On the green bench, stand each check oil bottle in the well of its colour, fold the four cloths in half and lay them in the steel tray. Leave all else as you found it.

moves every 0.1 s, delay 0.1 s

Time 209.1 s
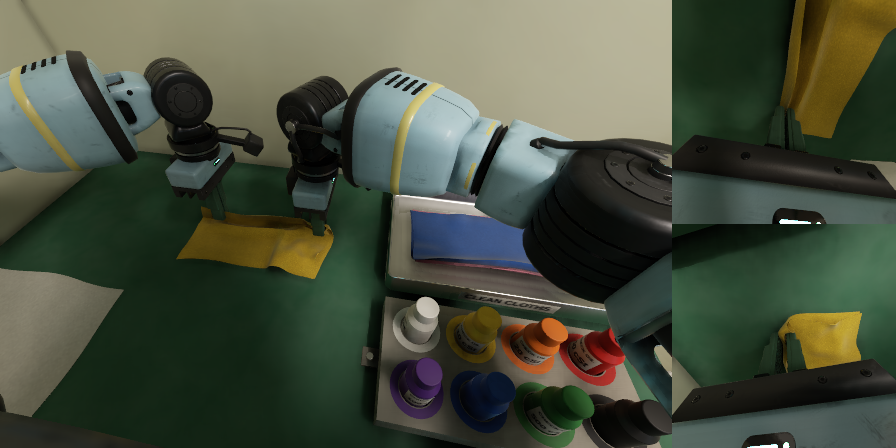C548 R490604331499600499482499402009e551545282 L447601337499600494482493402002e388545292 E510548

R501500502 L500500501502499500500
R501499502 L500500501502499500500
R501498501500499500500 L500500501502499500500
R501498501 L500500501502499500500
R501497501501499500500 L500499501502499500500
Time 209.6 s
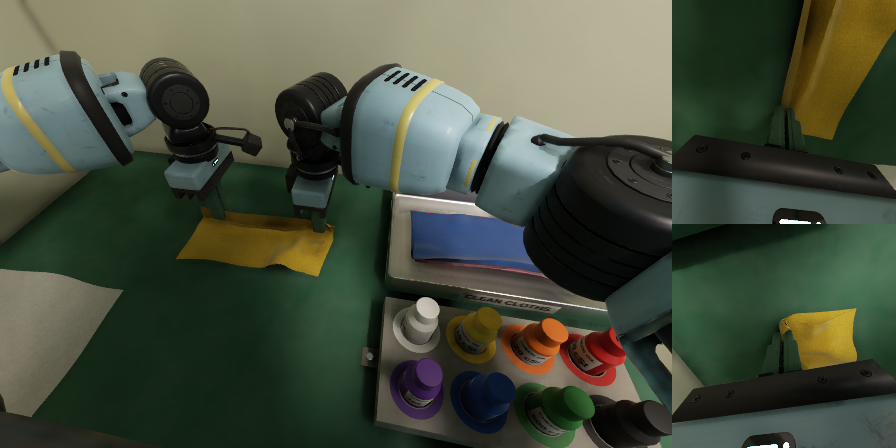C548 R490603331500600499483499402002e551544282 L447601338499600497483496402002e387545291 E510548

R501496500501499500500 L500499501502499499500
R500494499500499500500 L500497500502500499500
R500492499 L499495499502500500500
R500489498 L499490498
R500486497 L499487497
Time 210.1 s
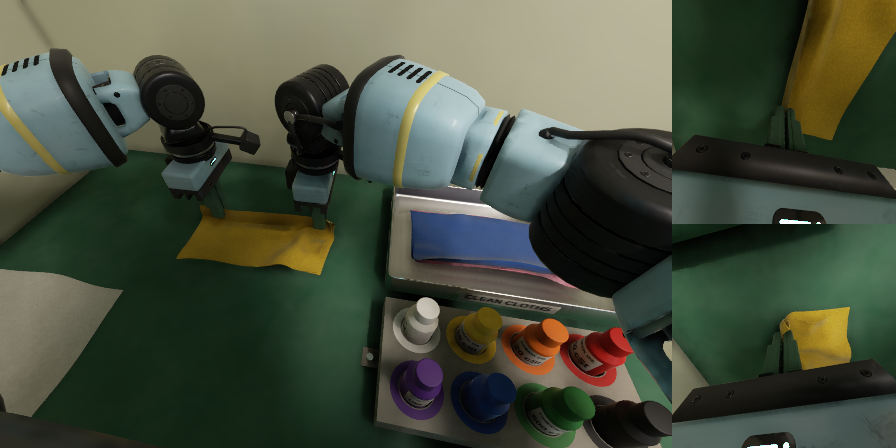C548 R491599330500600500484500401002e551542282 L447599337500600500484500401002e385544290 E510548

R499485496 L499485496e499491499
R499484496 L499484496e499491499
R500480494 L500480495e498491498
R500476493500501500500 L500477495e500489499
R500474493 L500474495500501500500
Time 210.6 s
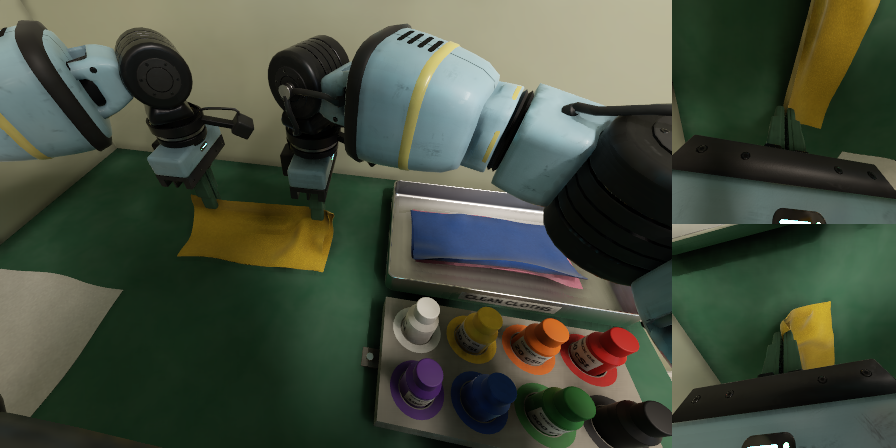C548 R490590328500600500484500401002e553536281 L447589335500600500484500401002e384539289 E510548

R500474493500501500500 L500474494
R500474493 L500475494499501500500
R500474494500501500500 L501474496500501500500
R502474497502501499500 L503473499502501500500
R504473500504501499500 L504473501504501500500
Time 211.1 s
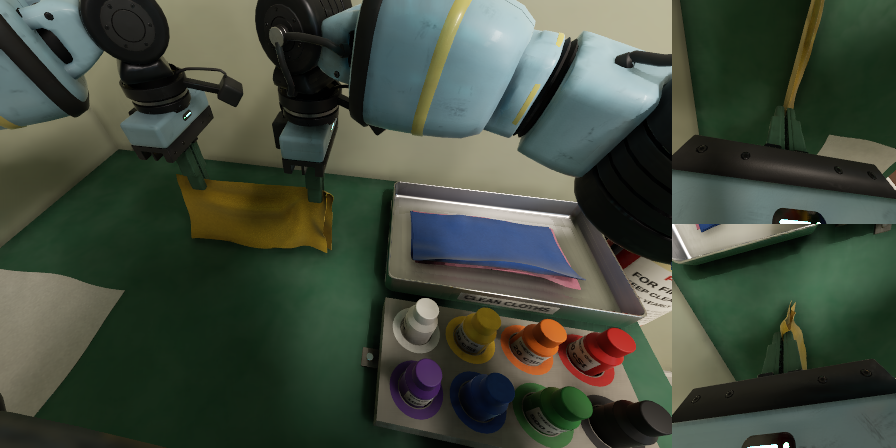C548 R491575325500600502481502402002e554529280 L448574333500600502482502402002e385535289 E510548

R505473502505500499500 L505474503505500499500
R505474503506500499500 L505474504506500499500
R505477503505500499500 L504477503506500499500e501489498
R504481503504500499500 L504481503505500499500e501489498
R503486502503500499500 L503487502503500500500
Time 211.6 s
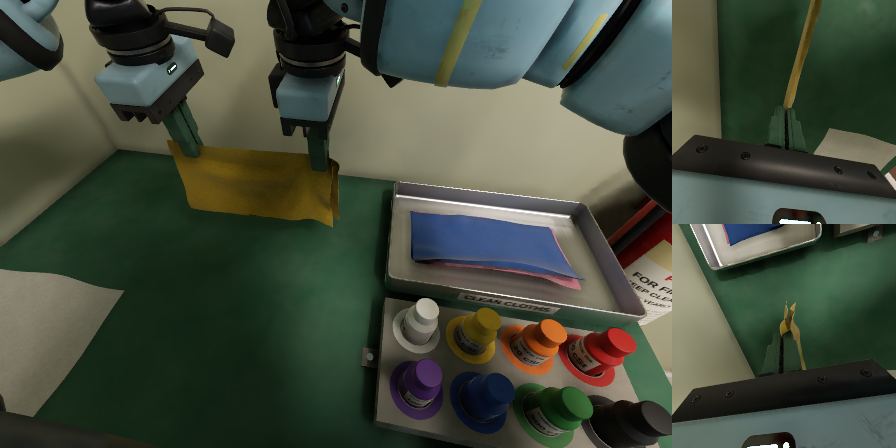C548 R493561326502599511481511402002e556521278 L450561334502599511481511402002e386529288 E510548

R502490502503500499500 L502490502502500500500
R501495501 L501495501
R500497501 L500496501501500500500
R500499500
hold
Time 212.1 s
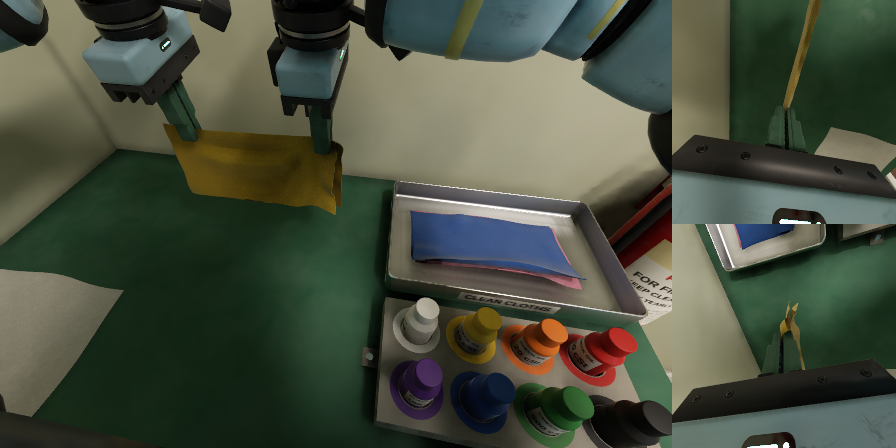C548 R494559327503599513482514403002e556519278 L451558335502599514481514403002e386527289 E510548

hold
hold
hold
hold
hold
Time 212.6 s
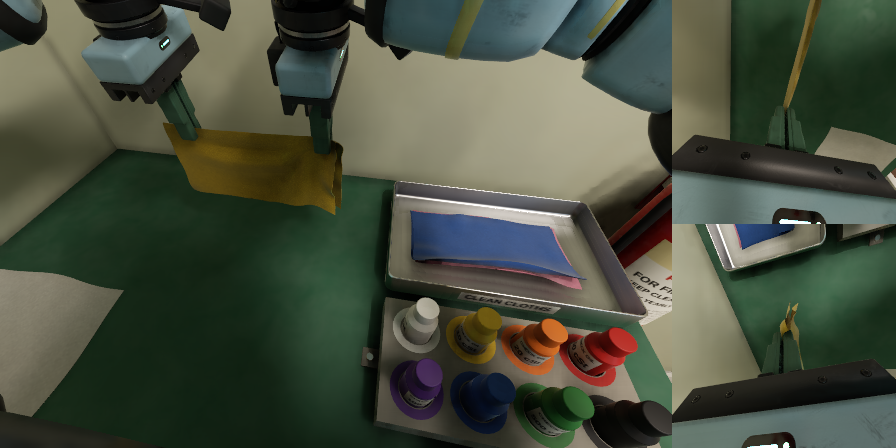C548 R494559326503599513482514403002e556519278 L451558335502599513481514403002e386527289 E510548

hold
hold
hold
hold
hold
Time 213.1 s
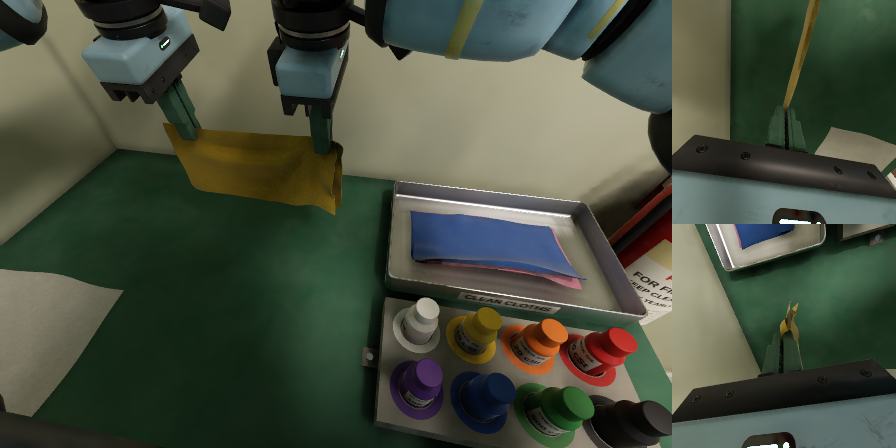C548 R494559326503599513482514403002e556519278 L451558335502599513481514403002e386527289 E510548

hold
B500499495
B499496481
L501500500 B498492464
B497489454
R502499500 B497490457
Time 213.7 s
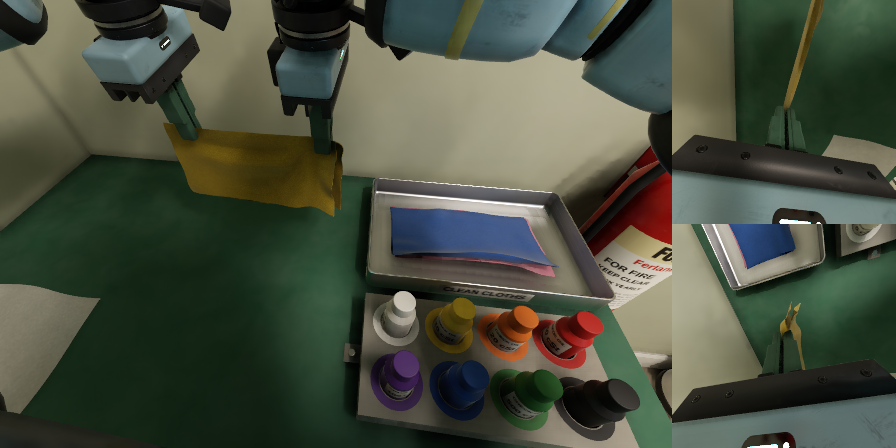C548 R494559327503599513481514403002e556519278 L451558335502599513481514403002e387527289 E510548

B498493471
hold
hold
hold
hold
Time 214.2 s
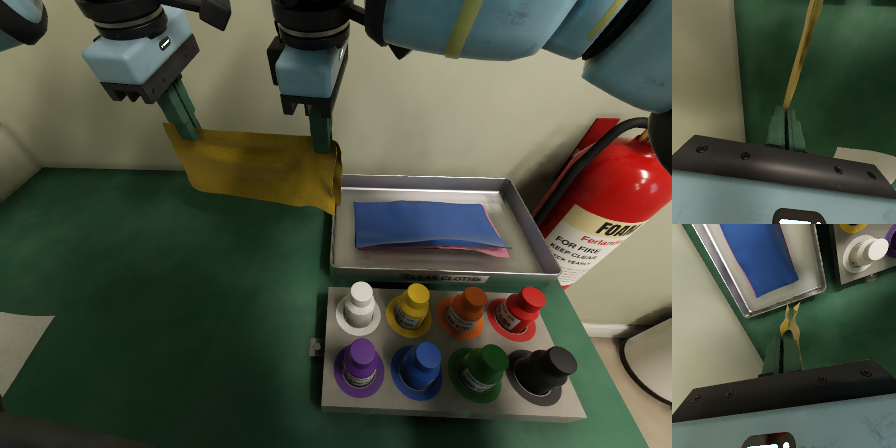C548 R494559326503599513482514403002e556519278 L451558335502599513482514403002e387527289 E510548

hold
hold
hold
hold
R506500502 L506500501
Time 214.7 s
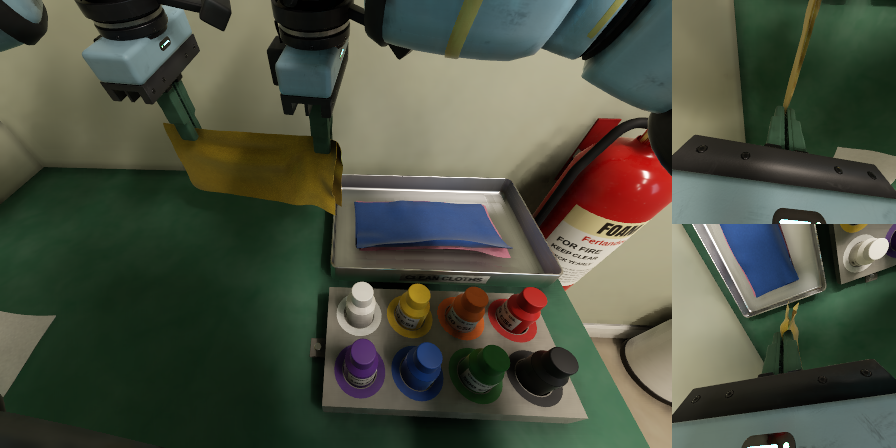C548 R494559327503599513482514403002e556519278 L451558335502599513481514403002e386527289 E510548

R512500504501499500500 L512500503501499500500
R520500506 L519500505
R525500508502498500500 L524499506502498500500
R529500510502498500500 L528499506503498500500
R532500510502498499500 L531499507503498499500
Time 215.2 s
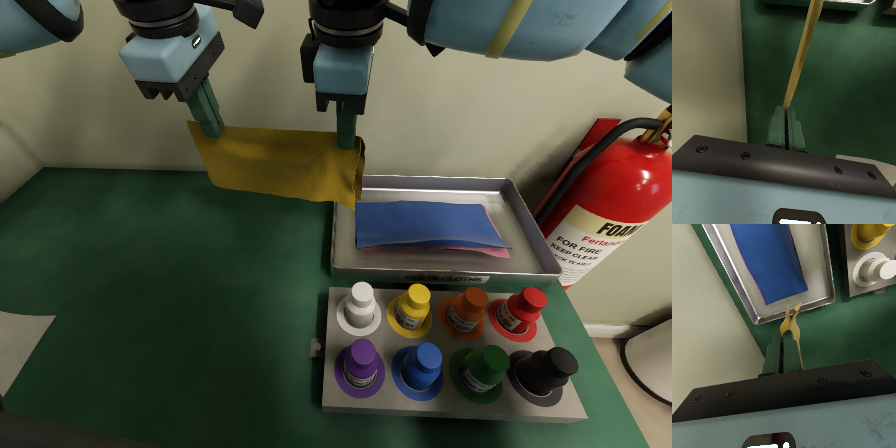C548 R504558330502599516484516403002e565519278 L461558337502599516484516403002e395526293 E510548

R533499510502498499500 L532500508502498499500
R533499510503498500500 L532500508502498500500e525493509
R533500511503498500500 L532500508503498500500
R533500511502498500500 L532499507503497499500
R533500510502498499500 L532500507503497499500
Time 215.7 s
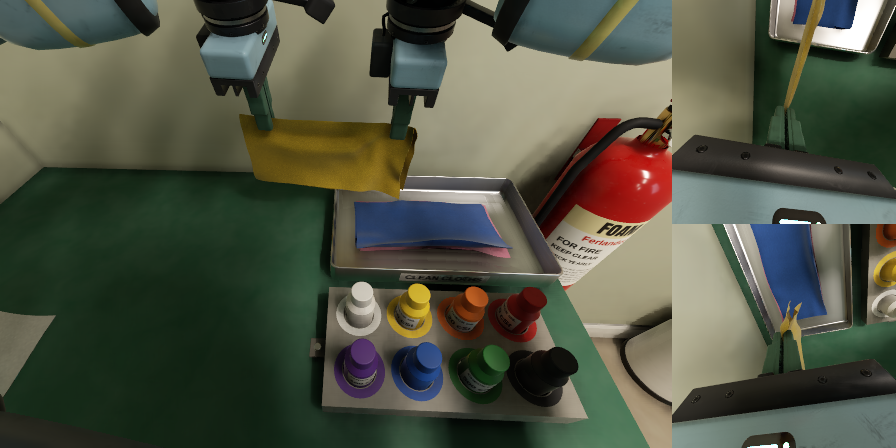C548 R522558336502598520488520403002e579521275 L479558341502598520489520403002e409524299 E510548

R533500510502497499500 L532500508503498500500
R533501510502497500500 L532500507503498500500
R534501510502498500500 L532501506502498500500
R534502508502499499500 L533502506502498500500e531496503
R533503507502499499500 L533503505e530496501
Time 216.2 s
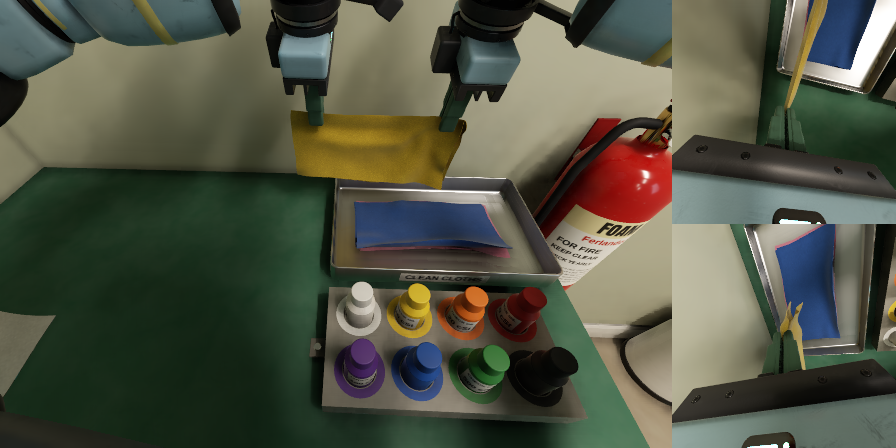C548 R540559341502597524492524403002e590523272 L497558344502597524492524403002e426523302 E510548

R533505506501498500500 L532503504501499500500
R533506505 L532505504501498500500
R531505505501499500500 L530505504
R528505505 L527505503501499500500
R521503503 L521503502501499500500
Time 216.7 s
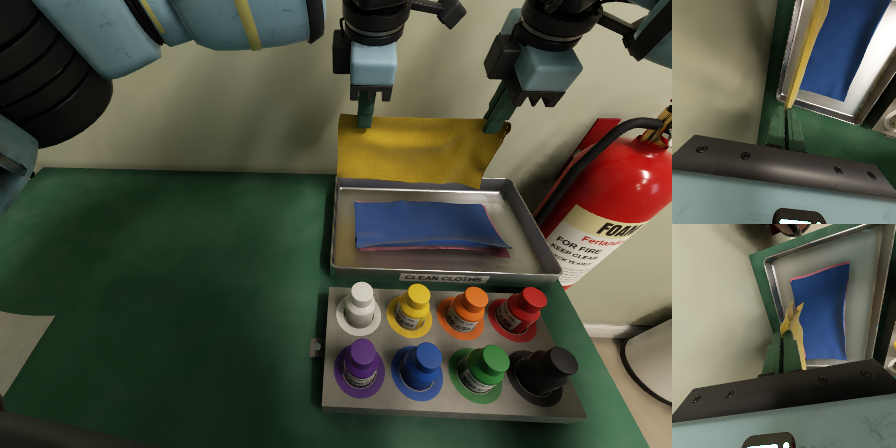C548 R557561344501597526495526403002e599526268 L513561346501597525495525403002e443523301 E510548

R515502502 L514502502501499500500
R509501501500499500500 L508501502
R505501501 L504501501
L502501500
hold
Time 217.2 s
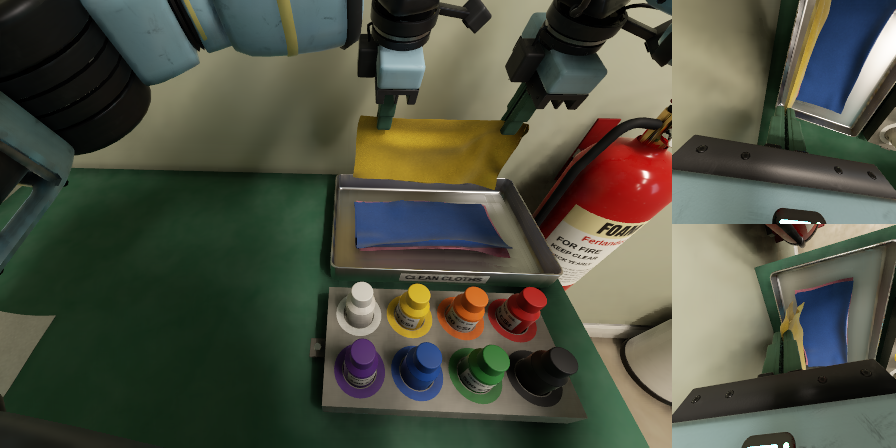C548 R561562345501597526496526403002e602527267 L518562346501597526495526403002e448523301 E510548

hold
hold
hold
hold
hold
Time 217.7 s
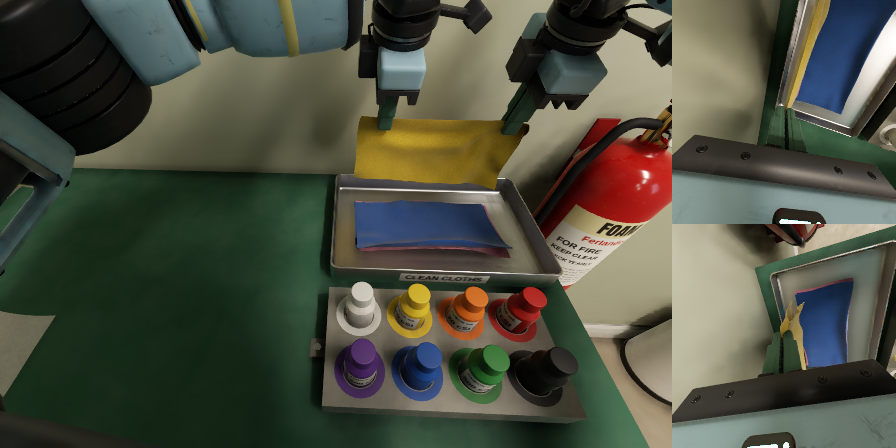C548 R562562345501597526496526403002e602527267 L518562346501597526495526403002e448523301 E510548

R501506500 L500506501
R501512501 L500512501
R501518501 L500518501
R501520500 L500520500e496506502
R501520497 L500520497
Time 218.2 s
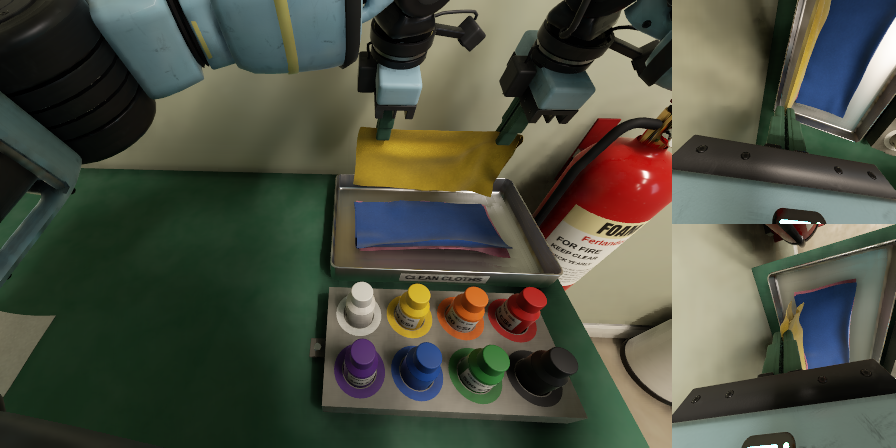C548 R562569345501597525496526403002e603530266 L518569347501597526496526403002e447527302 E510548

R501518493 L500517493
R500515490500500499500e508503495 L499515490499500500500
R500512488 L499513488
R500511488499500500500 L499512487499500500500
R500512487 L500512487
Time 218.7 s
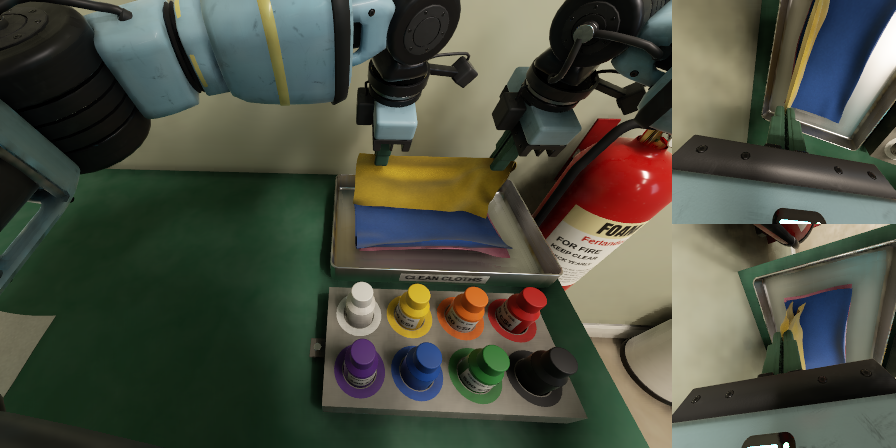C548 R562577340501597525496525403002e608533264 L518576341501597525495525403002e444530303 E510548

R500513487499500500500 L500512488499500500500
R500512487499500500500 L500513487
R500511488499500500500 L500512487499500500500
R500512487499500500500 L500512487
R500512487499500500500 L499512488499500500500
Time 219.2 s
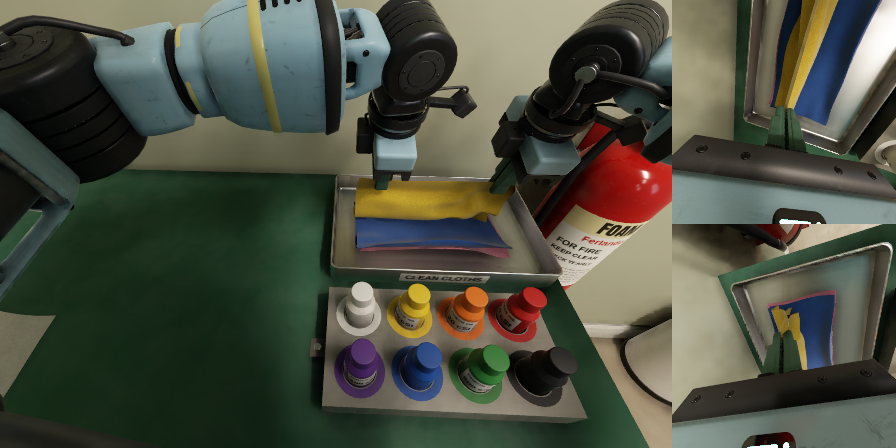C548 R562584332501597524496524403002e612536261 L518583334501597524495524403002e442533304 E510548

R500512488499500500500 L499512488
R500511489499500500500 L499511488499500500500
R500511489499500500500 L500510488498500501500
R500510489499500500500 L500510489
R500511489498500500500 L500511489499500500500
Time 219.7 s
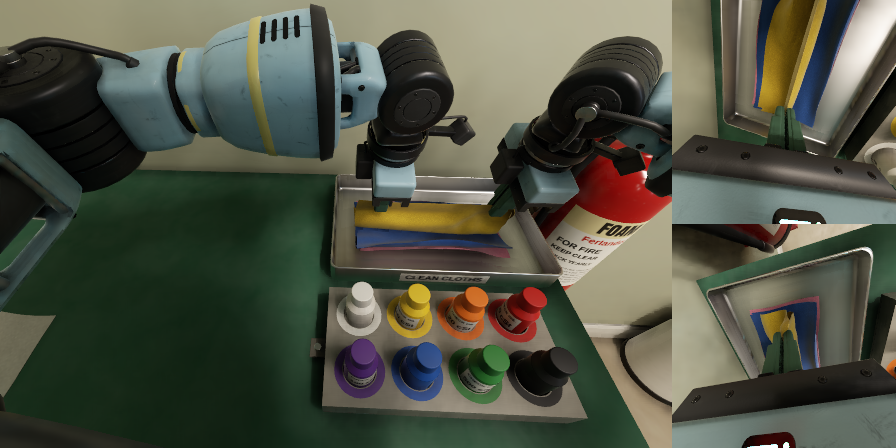C548 R561590326501598522496522403002e615539258 L518589328501598522495522402002e440536304 E510548

R499510489 L499511489e496501500
R499510489 L499511489499500500500e497500500
R500510489 L500510489e500505501
R500512488499500500500e504504496 L500511489e498506501
R500508491499500500500 L500508490499500500500
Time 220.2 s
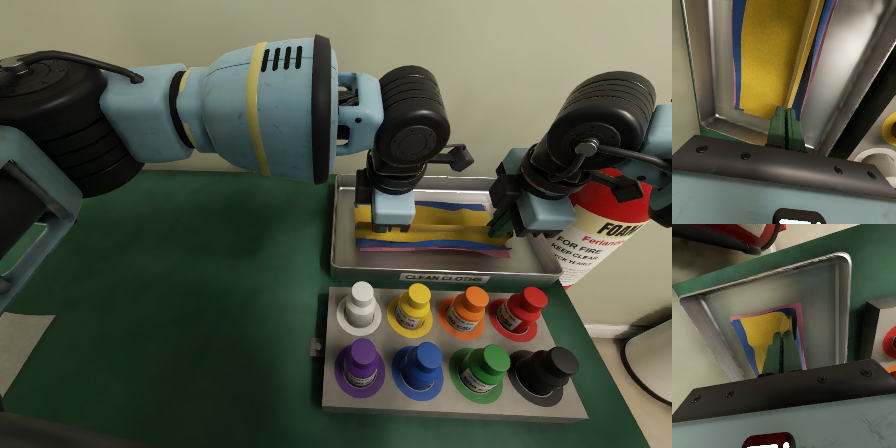C548 R561596320501598520496520402002e617541256 L517595322501598521495521402002e439539305 E510548

R499506493 L499507492
R500507494 L499507494
R500504496499500500500 L500503497
L500502498
hold
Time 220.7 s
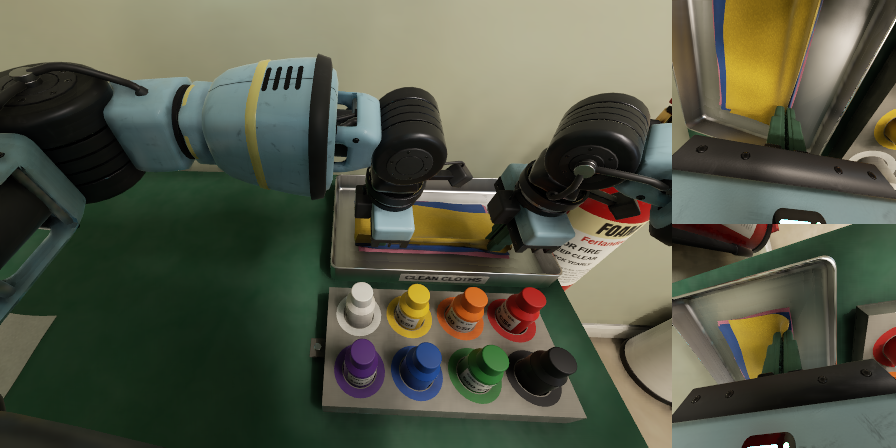C548 R561598317501598519496519402002e618542255 L517598319501598520495520402002e439540305 E510548

hold
hold
R501500500500500500520 L500500500499500500520
hold
R500500500
hold
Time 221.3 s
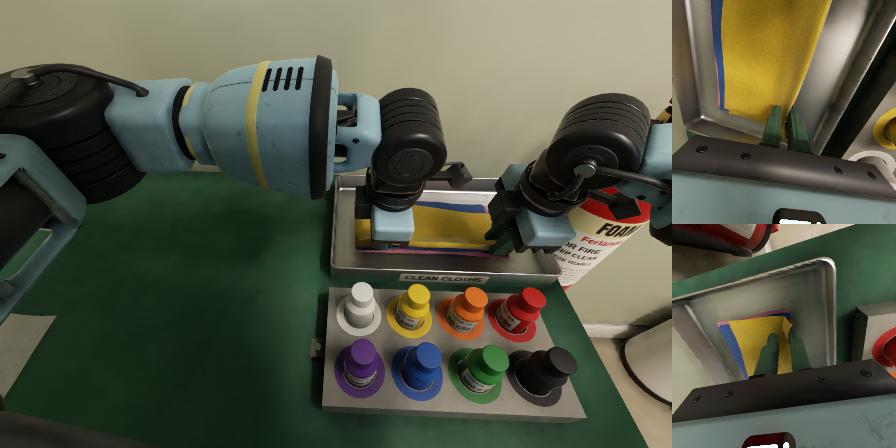C548 R561598317501598519496519402022e619542255 L517598319501598519495519402022e439540305 E510548

hold
hold
R500498496497500500500 L500498497497500500500
R500496493494500500500 L500496493494500500500
R499492491491500500500 L500493491491500501500
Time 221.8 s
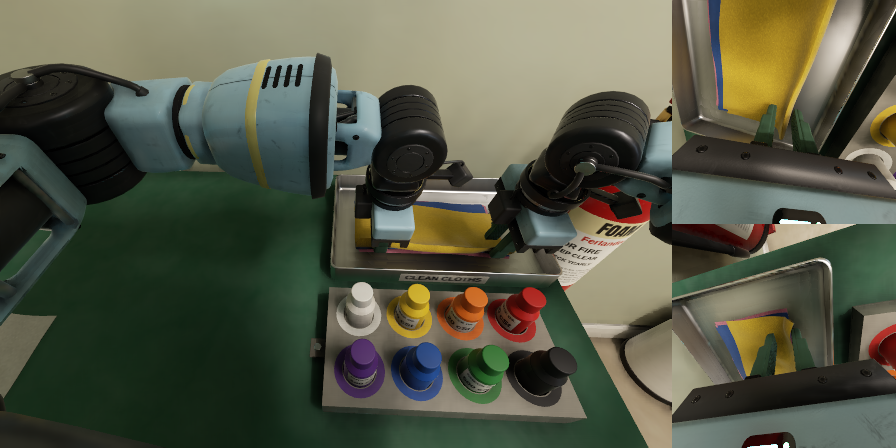C548 R561597315501599513496513401022e618541255 L517596317501599513495513401022e439540305 E510548

R499488491489500501506 L500489491490500501506
R499483494491500501500 L500483494491500500500
R499478497493500500512 L500477497493500500513
R500471501496500500500 L500471501496500500500
R500466504498500500507 L500466504498500500508
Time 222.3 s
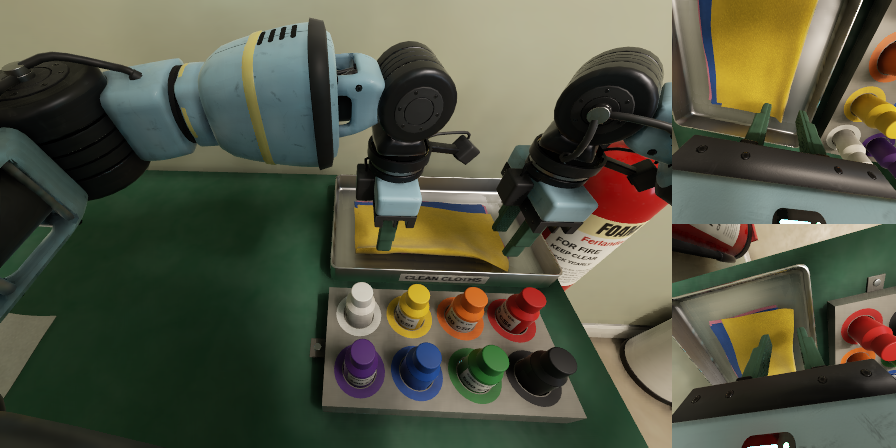C548 R561587314500600500495500400036e615537258 L517586315500600500495500400036e440537304 E510548

R500464506e497491502 L500464506e504479497
R500465506500500500505e493481502 L500465506500500500505
R500470505 L500469505
R500474504 L500474504
R500483503 L500483503
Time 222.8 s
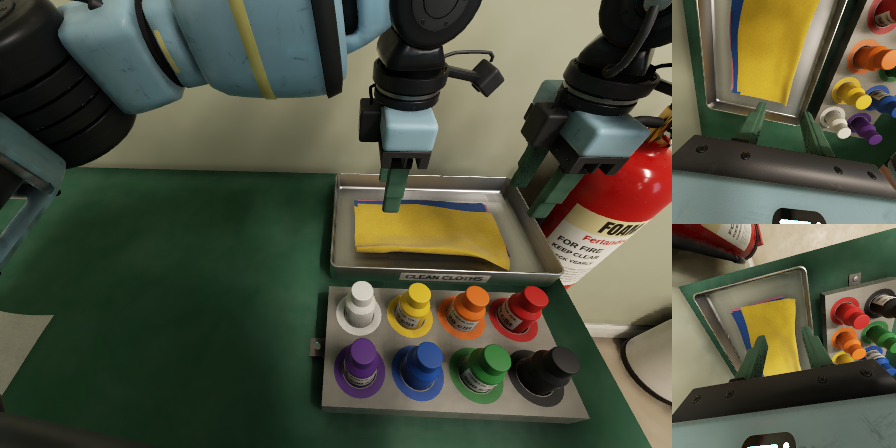C548 R561569316500600500495500400048e612528259 L517568318500600500495500400049e442527303 E510548

R500490502 L501491502
L501496501
hold
R500500500
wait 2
B499501504
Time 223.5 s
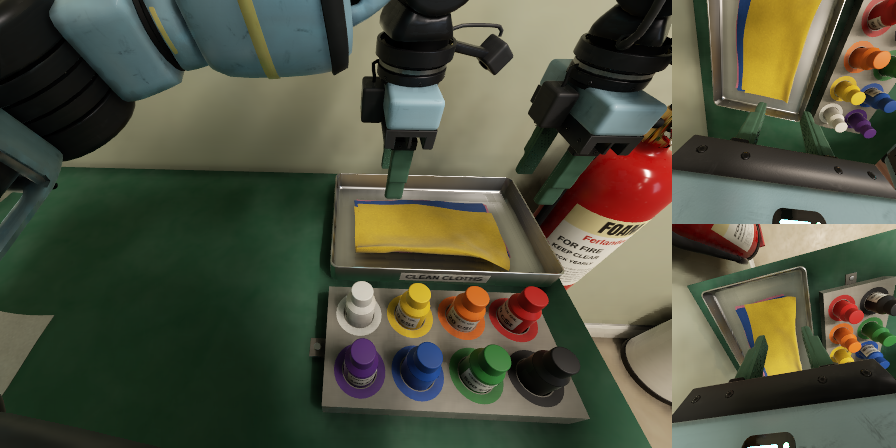C548 R561566317500600500495500400048e611526259 L517565318500600500495500400049e443526302 E510548

B498501512
L499500500 B497502521
B495503530
B493505538
B492506546
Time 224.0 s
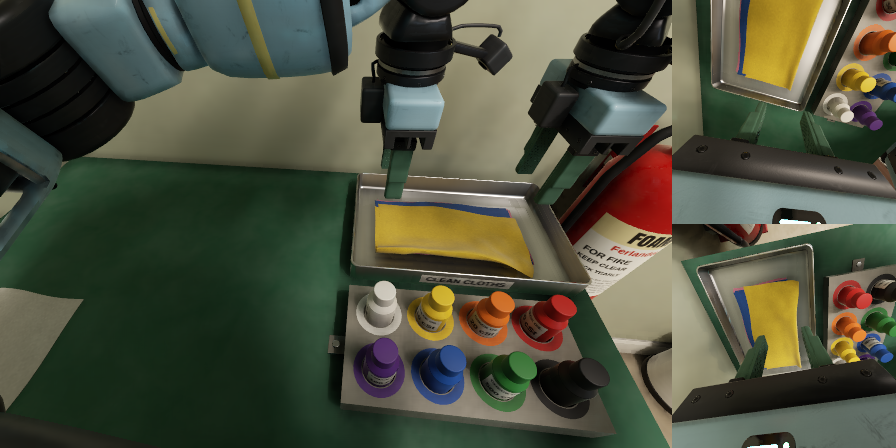C548 R561566317500600500495500400048e611526259 L517566319500600500495500400049e442526302 E510548

B491506552
B490506559
R501500500 B489507565
B488508570
B487508574
